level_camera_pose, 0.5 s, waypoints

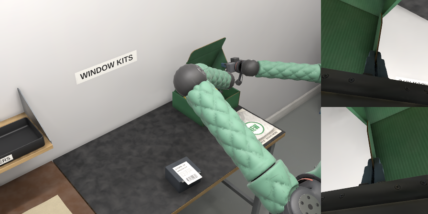R 337 986 1727, -48 35 80, -87 -6 -50, 2. L 153 985 1576, -69 35 63, -66 7 -75, 2. Base. Camera 1223, -1 59 81, 100 2 0
R584747682452535580413494450002 L538746644431535563434507425002 B500500500

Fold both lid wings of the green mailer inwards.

R587752678447520582415493447000 L541752640430521568432508427000
